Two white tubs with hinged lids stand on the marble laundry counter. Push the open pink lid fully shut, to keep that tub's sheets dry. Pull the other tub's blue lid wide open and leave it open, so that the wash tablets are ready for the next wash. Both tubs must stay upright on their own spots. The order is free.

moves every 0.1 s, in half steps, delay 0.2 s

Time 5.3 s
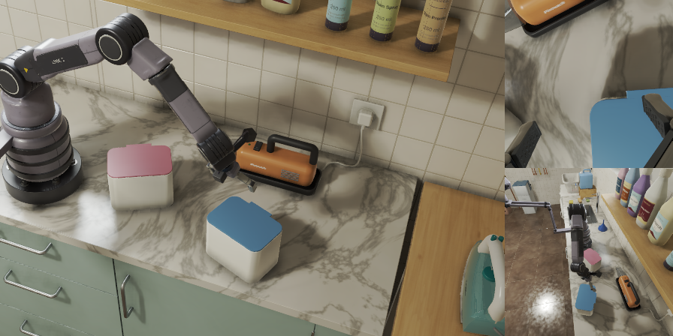C543 R510767521524588540585501448092

R533514481499510498500
hold
hold
hold
R505526509500500500491
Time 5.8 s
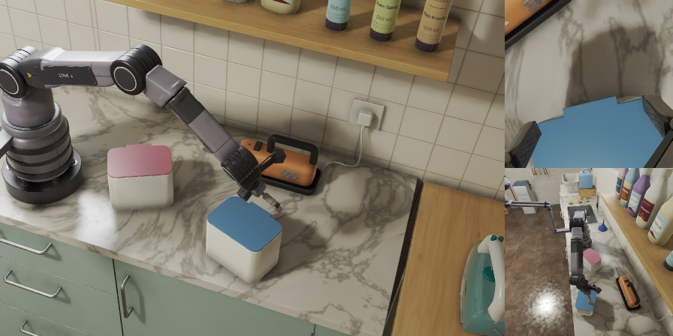C543 R523771512530588536577500436092

R509548516500502500481
R505550513
R502532503
R500516500
hold
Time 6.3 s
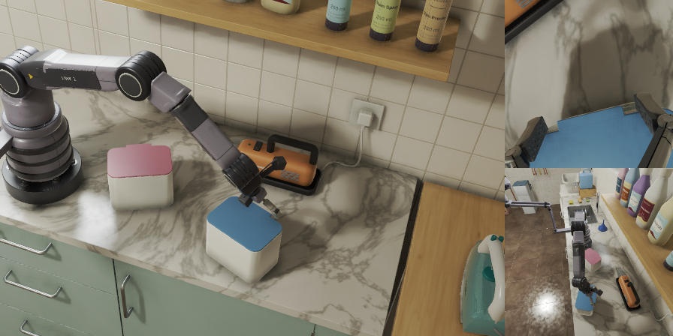C543 R524779515530588536576500436078

hold
R500500500500500500485
hold
hold
hold
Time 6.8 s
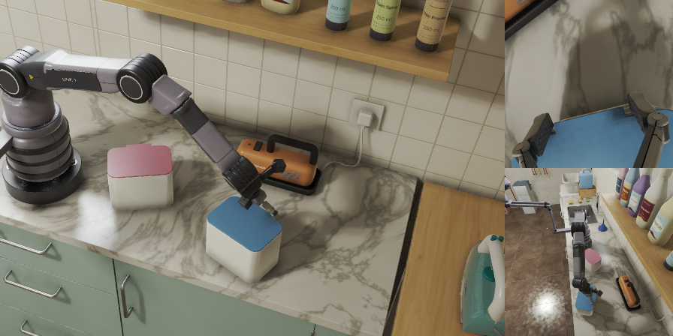C543 R524781514530588536576500436070

hold
hold
R499500498499500498493
R499500498499500498504
hold
hold
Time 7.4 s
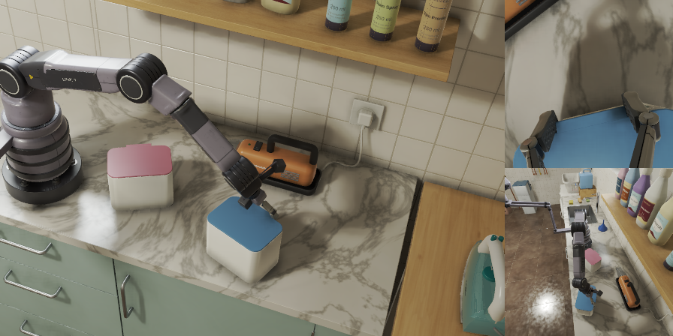C543 R524781515530588536577500436063

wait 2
R499488498501500497500
R499474498504500495500
R496454493506500494500
R491440489508500493500
R483430478510500490500
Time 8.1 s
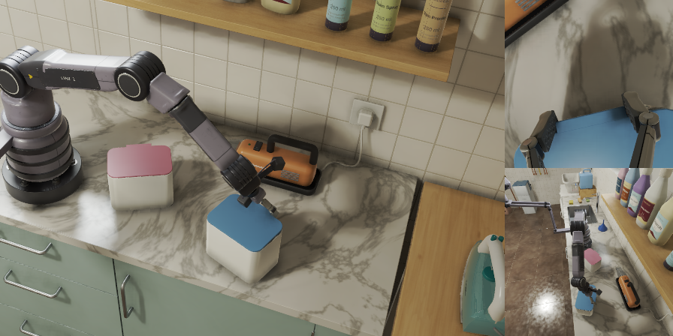C543 R524777514532587538576500436063

R475426468512500489500
R466432460513500490500
R459440452513500490500
R454452443512500489500
R451464441512500489500
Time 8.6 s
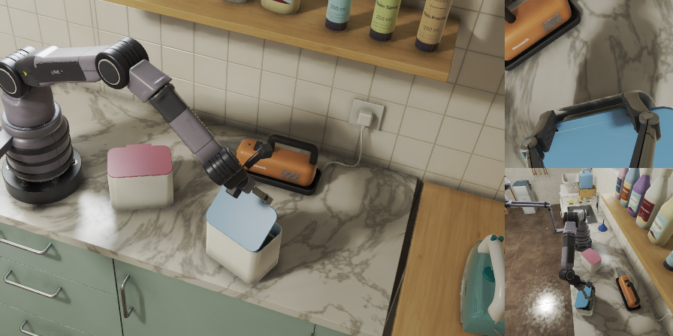C543 R518759507539579547577500436063

R451478441513500490500
R453490444511500491500
R460500454509500492500
R472504466507500496500
R485504481503500498500
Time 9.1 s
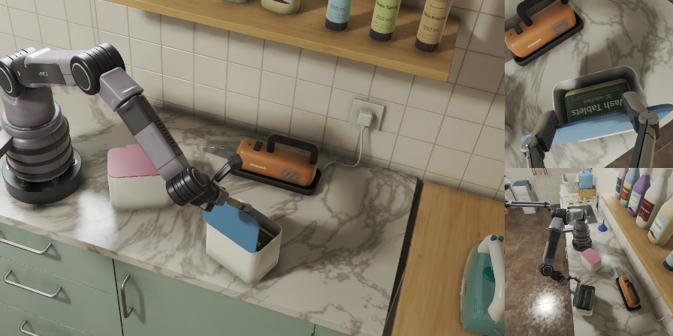C543 R505752492547570555577499436063

hold
R500502500
hold
R500502500500500500513
hold
hold
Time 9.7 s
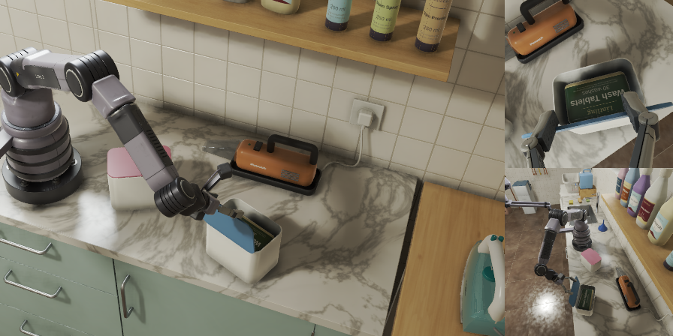C543 R502752488548567556577499436063

hold
R501496502500500500517
R499480503
R496460505
R485436513
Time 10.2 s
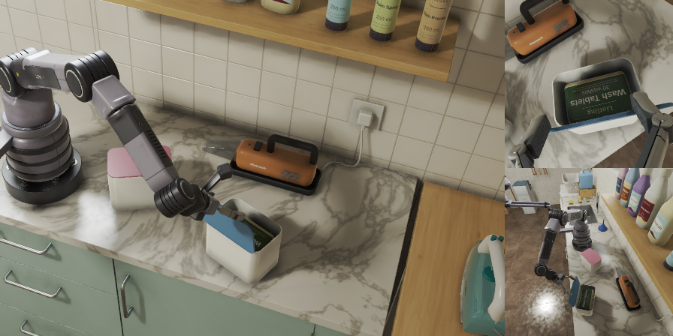C543 R502752489548567556577499436079

R475422525
R469426531
R471442530
R481468520
hold
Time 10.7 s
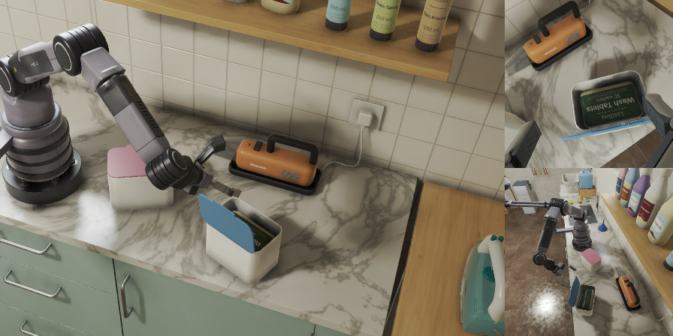C543 R498737493548567556576499436092

hold
hold
R500500500
hold
hold
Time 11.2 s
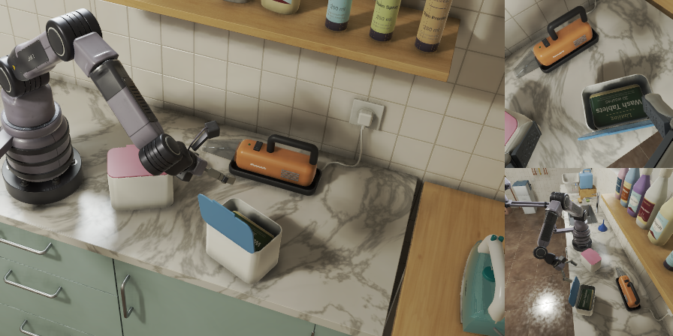C543 R495733496548567556577499436092

hold
hold
hold
hold
hold
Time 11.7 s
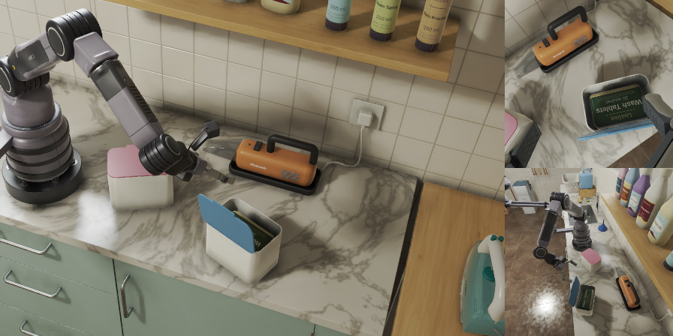C543 R495733496548567556577500436092

done
